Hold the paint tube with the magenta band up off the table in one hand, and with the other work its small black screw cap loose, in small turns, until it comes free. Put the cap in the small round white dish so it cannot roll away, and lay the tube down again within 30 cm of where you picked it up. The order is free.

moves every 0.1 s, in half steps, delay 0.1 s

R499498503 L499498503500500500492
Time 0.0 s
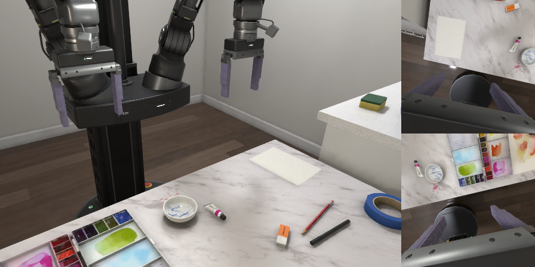C527 R441568401500600500420500439110e385474458 L531568456500600500420500440110e505475532

L496504493
L491514477497502499484
L487522466496502498500
L485526458495502496488
L483530450494502497500
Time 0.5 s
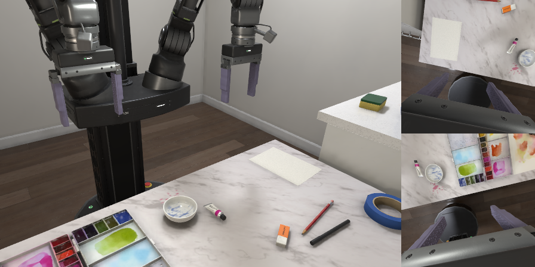C527 R441568401500600500420500439110e385474458 L529572450501600499420500440090e506476529

L481534444494504497492
L479536440493504495500
L478538439493504495491
L478538439494504497500
L478536439494504497492
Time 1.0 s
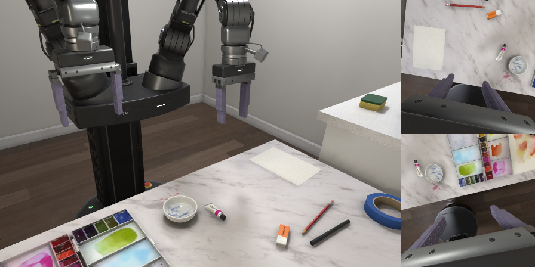C527 R441568401500600500420500439110e385474458 L524583433504600494418500443069e505480516

L478536439493502495500
L481538439493502495491
L478542434491504496500
L475546424491506496492
L474550420492506493500
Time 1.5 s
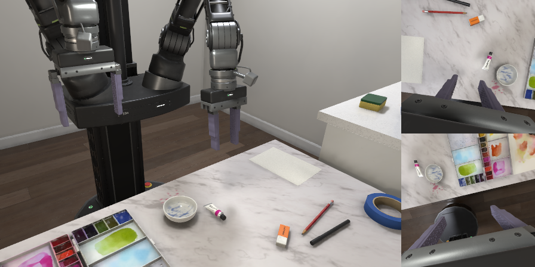C527 R441568401500600500420500439110e385474459 L518594415508599487416500446048e503488501

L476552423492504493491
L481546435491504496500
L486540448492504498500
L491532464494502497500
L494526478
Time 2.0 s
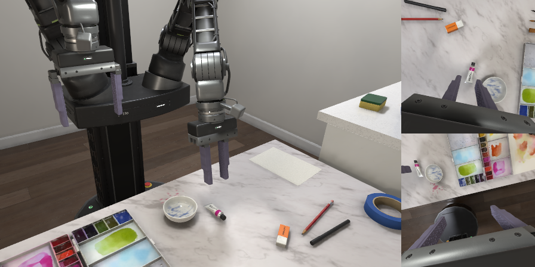C527 R441568401500600500420500439110e385474459 L513607396511598481414500449036e499501485

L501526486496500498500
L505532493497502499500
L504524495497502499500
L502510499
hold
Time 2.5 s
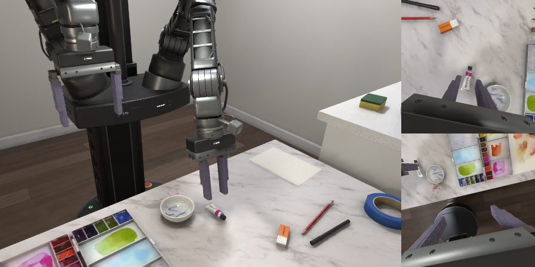C527 R441568401500600500420500439110e385474459 L513615393512597479413500450036e497507481

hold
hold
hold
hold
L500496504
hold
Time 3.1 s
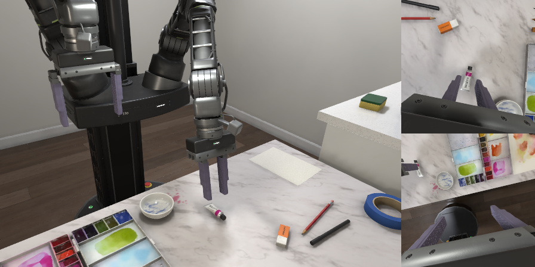C527 R441568401500600500420500439110e385474459 L513615393512597479413500450036e497507481

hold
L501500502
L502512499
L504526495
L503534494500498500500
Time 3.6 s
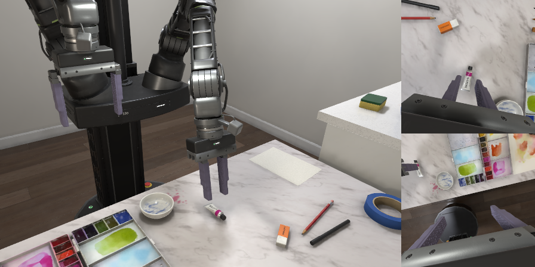C527 R441568401500600500420500439110e385474459 L513616393512597479413500450036e498508481

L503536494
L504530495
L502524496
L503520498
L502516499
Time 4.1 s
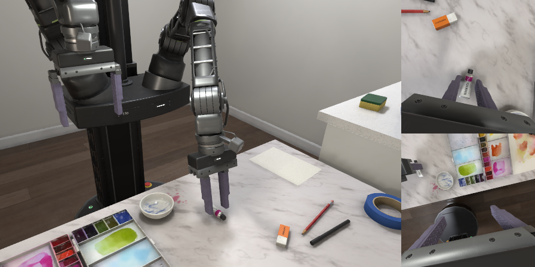C527 R441568401500600500420500439110e385474459 L514625391513597479414500449036e498515477

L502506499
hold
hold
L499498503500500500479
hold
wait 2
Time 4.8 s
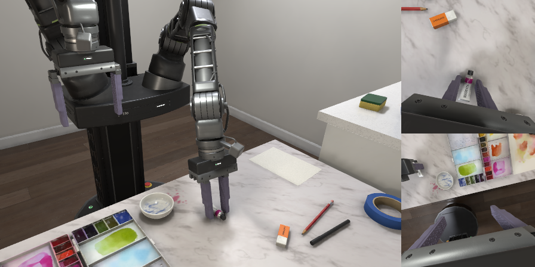C527 R441568401500600500420500439110e385474459 L514627390513597479414500449036e498517476

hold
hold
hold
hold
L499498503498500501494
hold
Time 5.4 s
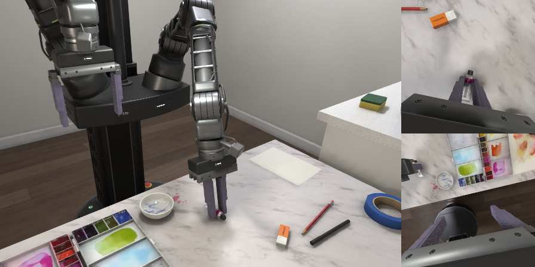C527 R441568401500600500420500439110e385474459 L514627390513597479414500449020e498517476

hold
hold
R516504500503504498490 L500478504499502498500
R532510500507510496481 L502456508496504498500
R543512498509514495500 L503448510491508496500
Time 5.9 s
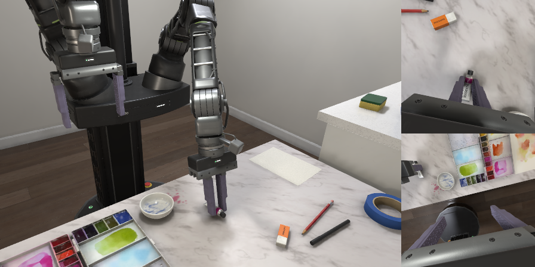C527 R443569400501600502419502441110e386474457 L514624390513597478413500450020e498515477

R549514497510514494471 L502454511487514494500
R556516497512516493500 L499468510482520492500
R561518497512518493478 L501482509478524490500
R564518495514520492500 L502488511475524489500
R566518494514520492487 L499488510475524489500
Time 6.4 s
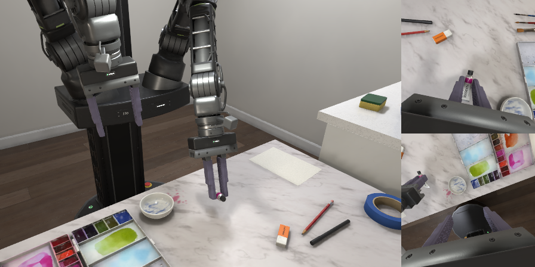C527 R458574399508599513411513456072e395478447 L515615393515590460406500466020e498501485

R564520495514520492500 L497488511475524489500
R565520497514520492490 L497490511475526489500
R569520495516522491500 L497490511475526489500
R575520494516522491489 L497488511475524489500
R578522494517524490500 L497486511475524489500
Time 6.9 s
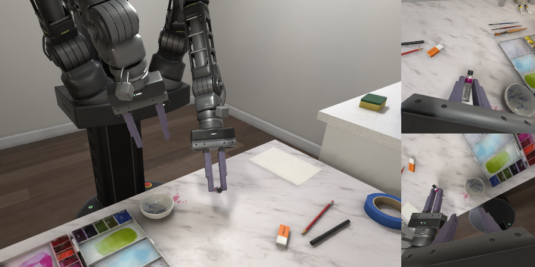C527 R477580397518595525406524477049e406486437 L514613395511577437401505489020e491494489

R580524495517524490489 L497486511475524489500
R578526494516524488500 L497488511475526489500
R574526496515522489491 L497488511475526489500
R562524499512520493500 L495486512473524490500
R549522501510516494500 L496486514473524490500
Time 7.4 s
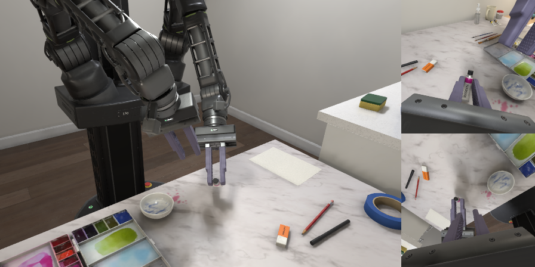C527 R499587395532588535406534502026e418498428 L513609398501559419402516511020e486495487

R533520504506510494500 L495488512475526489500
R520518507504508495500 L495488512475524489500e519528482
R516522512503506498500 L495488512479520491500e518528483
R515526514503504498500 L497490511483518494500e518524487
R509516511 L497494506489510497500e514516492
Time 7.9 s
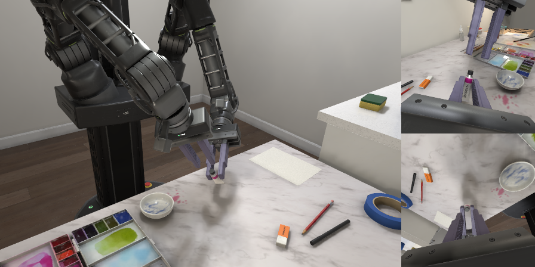C527 R506594397538585537408536513026e422504425 L512607401487541410408529526020e491501483

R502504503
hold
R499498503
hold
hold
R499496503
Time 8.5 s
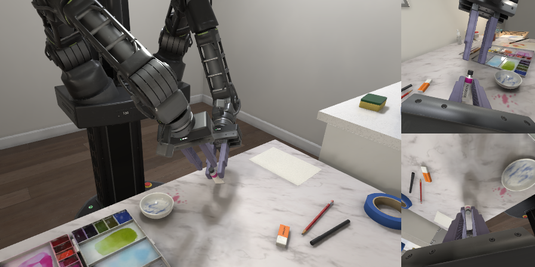C527 R507595398539584538408536513026e423505424 L512606401485538409409531528020e493503482

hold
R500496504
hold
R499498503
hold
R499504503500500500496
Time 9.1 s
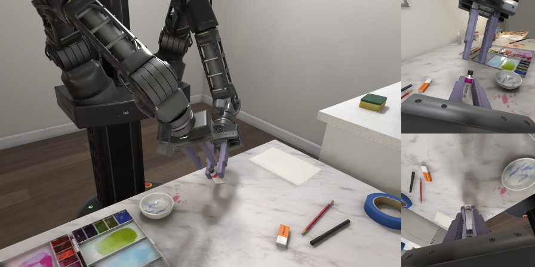C527 R507595398539584538408536513026e422504424 L512606401485538409409531528020e493503482

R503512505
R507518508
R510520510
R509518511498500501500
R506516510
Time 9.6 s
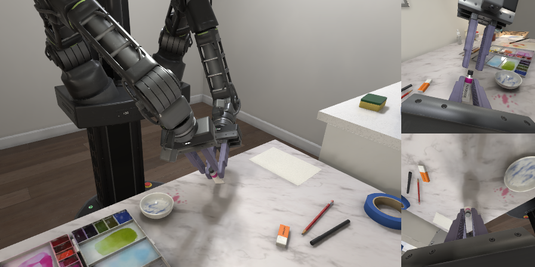C527 R509599399539584538408536513022e424506424 L512606401485538409409531528020e493503482

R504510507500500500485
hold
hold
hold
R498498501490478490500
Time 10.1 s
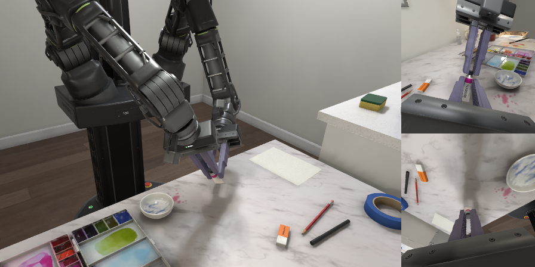C527 R510601400538584538408536513012e425507424 L512606401485538409409531528020e493503482

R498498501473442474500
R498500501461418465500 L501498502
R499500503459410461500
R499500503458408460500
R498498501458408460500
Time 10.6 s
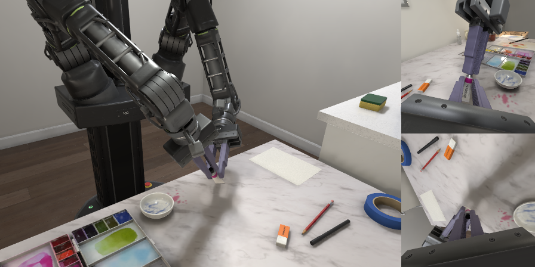C527 R510601400539584537435554446012e422509421 L512606401485538409409531528020e493503482

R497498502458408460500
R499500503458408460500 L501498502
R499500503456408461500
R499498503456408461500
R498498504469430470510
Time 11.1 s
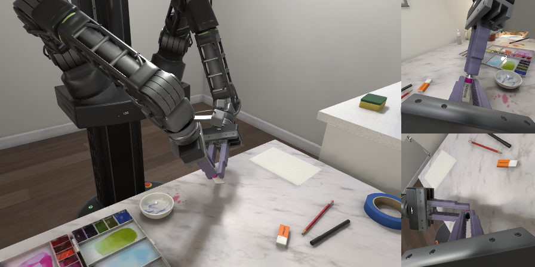C527 R510601400539585537524529407012e417513418 L512606401485538409409531528020e493503482

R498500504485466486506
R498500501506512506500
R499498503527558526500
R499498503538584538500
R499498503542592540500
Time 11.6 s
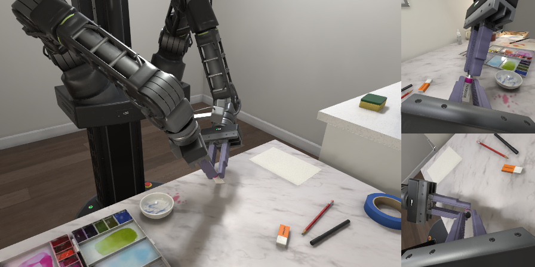C527 R510601400538584537518533407018e416513417 L513606401485538409409531528020e493503482

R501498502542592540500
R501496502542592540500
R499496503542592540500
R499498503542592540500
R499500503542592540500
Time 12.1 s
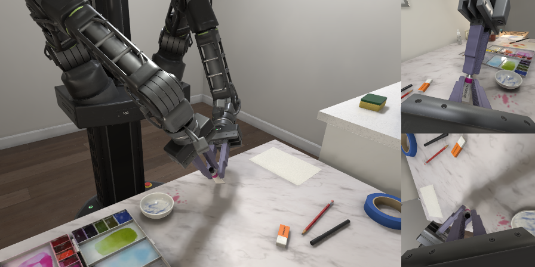C527 R510601400538584537431553451018e421509421 L512606401485538409409531528020e493503482

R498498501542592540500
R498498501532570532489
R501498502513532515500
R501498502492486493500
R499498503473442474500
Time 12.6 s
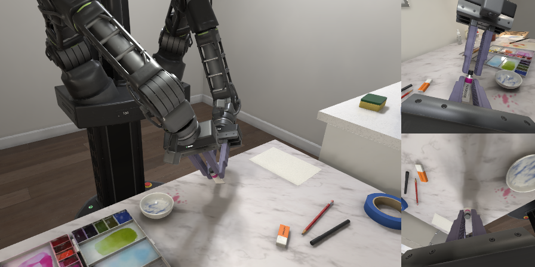C527 R510601400538585537408537511018e425507424 L512606401485538409409531528020e493503482

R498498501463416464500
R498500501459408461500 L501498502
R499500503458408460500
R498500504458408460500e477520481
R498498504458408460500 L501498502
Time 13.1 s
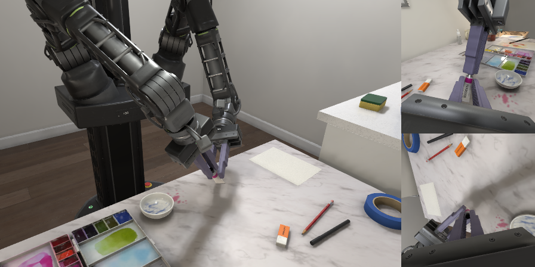C527 R510601400538585537450553431012e421509421 L512607401485538409409531528020e493503482

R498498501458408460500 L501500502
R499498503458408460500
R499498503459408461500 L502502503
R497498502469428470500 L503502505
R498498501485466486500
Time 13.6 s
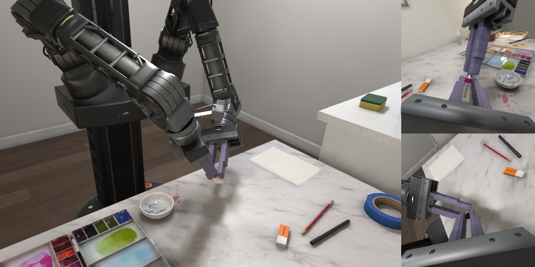C527 R510601400538584537540521411012e416514417 L512607402485538409409531528020e493504482

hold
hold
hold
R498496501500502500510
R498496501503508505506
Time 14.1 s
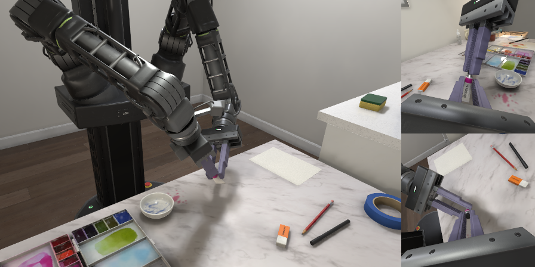C527 R510602400538584537548516414012e415515416 L512607402485538409409531528020e493504482

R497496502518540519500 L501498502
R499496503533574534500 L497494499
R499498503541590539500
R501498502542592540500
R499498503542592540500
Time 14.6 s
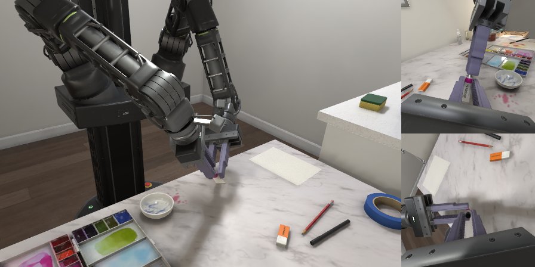C527 R510601400538584538489545411018e418512418 L513607401485538409409531528020e493503482

R498498501542592540500
R498498501542592540500
R501498502540592541500
R501498502540592541500
R499498503538584538489
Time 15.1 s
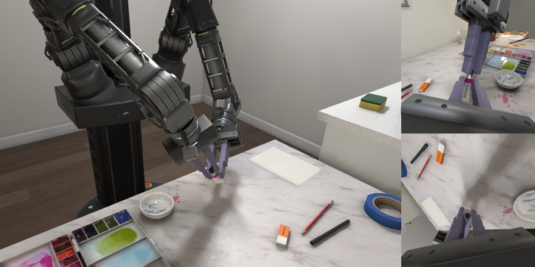C527 R510601400538585537415548478018e423508422 L512607401485538409409531528020e493503482

R499498503524552521500
R499498503504510502500
R498498501484464484500
R498500501466426469500
R498500501459410461500
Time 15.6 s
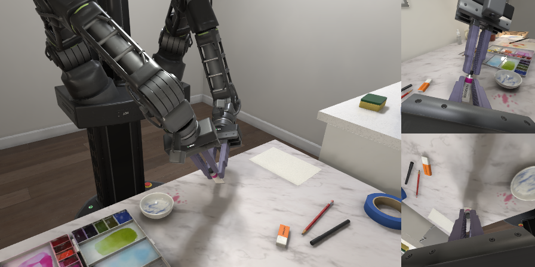C527 R510601400538584538411544491012e424507423 L512607401485538409409531528020e493503482

R499498503458408460500
R499498503458408460500 L501498502
R499498503458408460500
R499500503458408460500
R499500503458408460500
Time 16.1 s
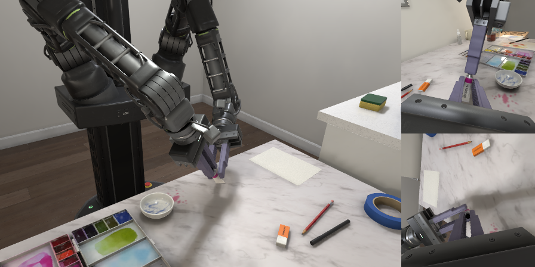C527 R510601400539584537476548416012e420511419 L513607401485538409409530528020e493503482

R498498504458408460500
R498498504460414463510
R499500503476446479506
R499500503496488498500
R499498503516538516500 L501498502
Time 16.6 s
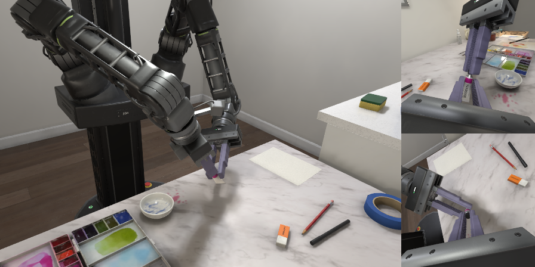C527 R510601400538585538547517414015e416514416 L513607401485538409409531528020e493503482

R500496500532576532500
R499496503541590539500
R499498503542592540500
R499498503542592540500
R501498502542592540500
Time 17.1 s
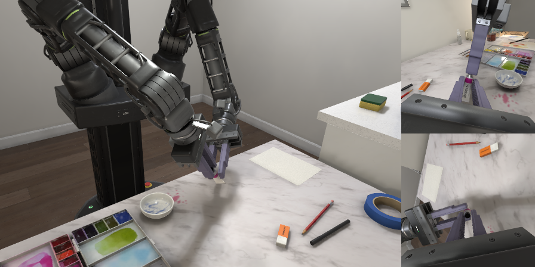C527 R510601400538585537470549418018e419511419 L513607401485538409409531528020e493503482

R499498503542592540500
R499498503542592540500
R499500503542590540500
R500500500537584536489
R500498500522552522500
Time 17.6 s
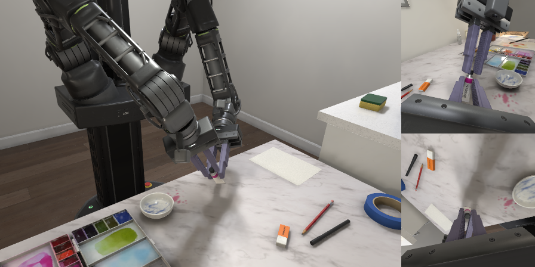C527 R510601400538584538410542496018e424508423 L513607401485538409409531528020e493503482

R499496503505512504500
R497498502484464484500
R497500502466426469500
R498500501459410461500 L501498502500500500500
R499498503458408460500
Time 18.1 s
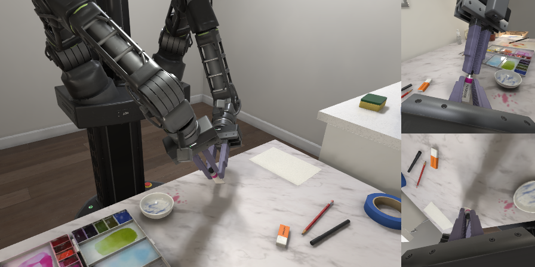C527 R510601400538585537418550472012e424507423 L512607402485538409409531528020e493503482

R498498504458408460500
R498500504458406460500e480522482 L501498502
R498500501459408461500 L503500501
R498500501459408461500 L503500501
R498498504458408460500 L502502503
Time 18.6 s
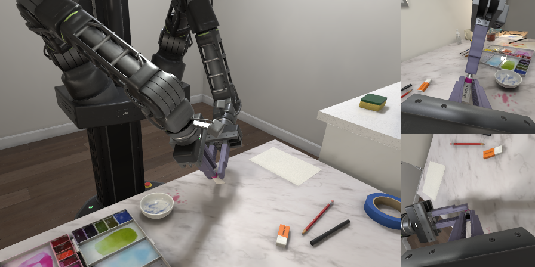C527 R510601400538584538495542410012e418512418 L512607401484538409409531528020e493504482

R498498504460414463500 L503502505
R498498501475448477500
R498496501492482493500
hold
R497496502500500500500
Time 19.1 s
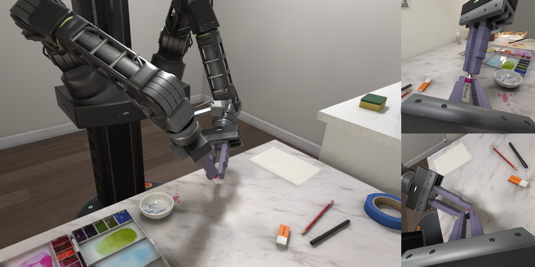C527 R510601400538585537548516414012e416515416 L513607402484538409409531528020e494504482

hold
hold
R498496501501502502510
R498496501503508505506 L504500502
R498496501518540519500 L503498501
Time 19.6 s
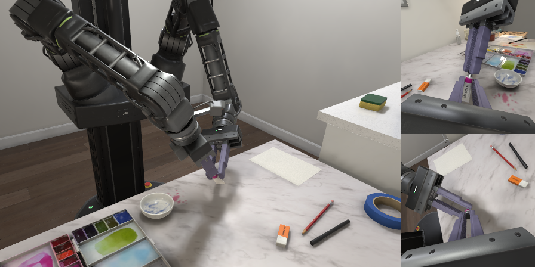C527 R510602400539584537547517413012e415515416 L512607402484538409409531529020e494504482

R497496502535574533500 L501496502
R499498503541590539500
R501498502542592540500
R501498502542592540500
R499498503540592541500
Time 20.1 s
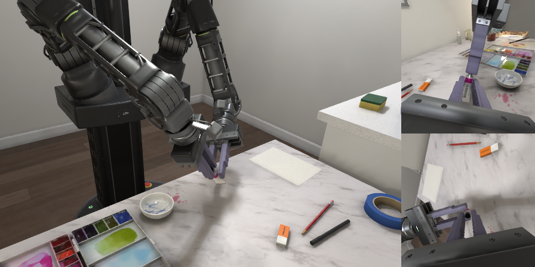C527 R510601400539584538470550418018e419511419 L513607402485538409409531528020e493504482

R499498503542592540500
R499498503542592540500
R498498501542592540500
R501498502538584538489
R499498503523552524500
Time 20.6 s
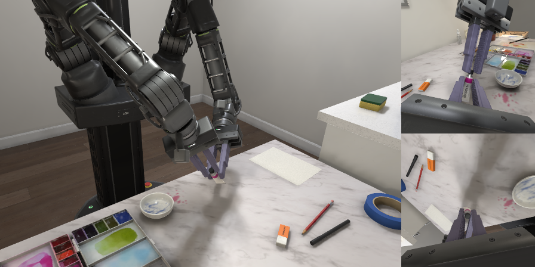C527 R510601400538585537410542497018e424507423 L513607402485538409409531528020e493504482

R499498503505510504500
R498498501483462482500
R498500501467426466500
R498500501459412461500
R499498503458408460500
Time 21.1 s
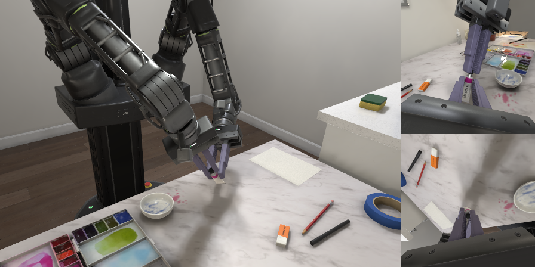C527 R510601400539584537418550472012e423508423 L513607402485538409409531528020e493504482

R499498503458408460500
R499498503458408460500
R499498503458408460500 L501500502
R499498503458408460500
R499498503458408460500 L501502502
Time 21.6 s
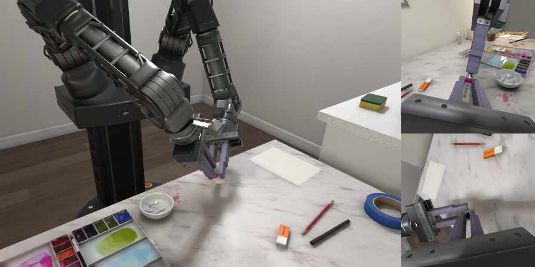C527 R510601400539584537495542410012e419511419 L513607402485538409409531528020e494504482

R499498503460414463500
R499500503475446477500 L499500503
L499498503
hold
hold
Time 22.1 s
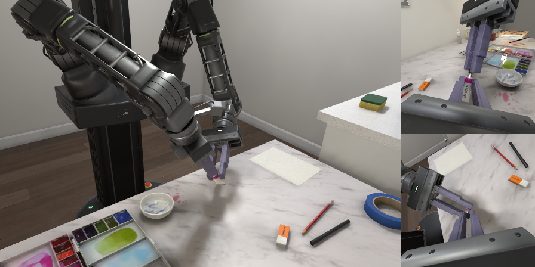C527 R510601400538584538548517414012e416515416 L513608402485538409409531528020e494504482

R496492498 L503504505
R493488495 L506512506503498501500
R491488496498500501500 L505512501509490504500
R489490497 L503510494516482507500
R482496497496500505500 L501508490521480509500
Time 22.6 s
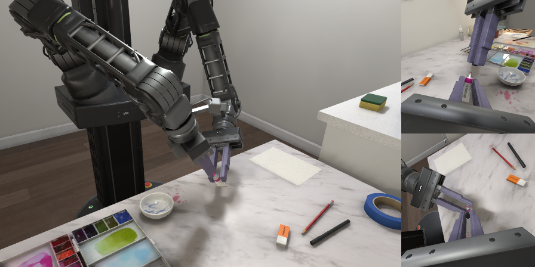C527 R508599399538585537548516414012e415513417 L514610402488542410407527525020e494504482

R472502495491500508500 L503506489524478509500
R469504495489500509500 L503504489524476509500
R467506496490500510500 L501506490524476509500
R465508495490502510500 L503506489524476509500e482486508
R462510494488502511500 L504506491525476511500e489488509
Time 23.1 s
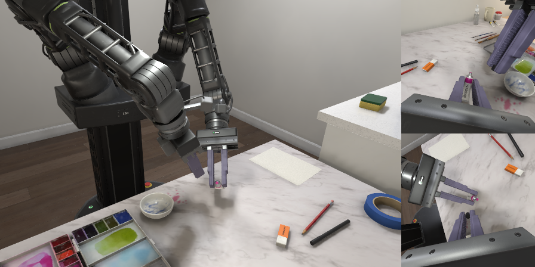C527 R501601397531590530546513412012e413508419 L515612398502561421401514508020e488498485

R461512493486500512500 L501506490523476512500e501490509
R462510494486500512500 L499506491522476510500e514494508
R462510494487500514500 L502506492524476509500e527498507
R462510494489500513500 L502504492524476509500
R460512495488502511500 L502504492524476509500
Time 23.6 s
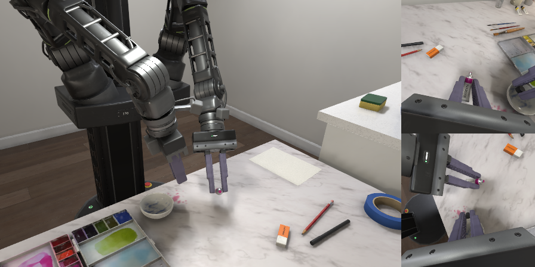C527 R490604395520596518545508411012e411502422 L515614395512578438401504487020e489495488

R462512494486502512500 L500504493524476509500
R465512495488500511500 L501504495522476510500
R466514494490500510500 L501506495523478512500
R467514496490500510500 L499504494523478512500
R470514496490502510500 L499504494522476510500
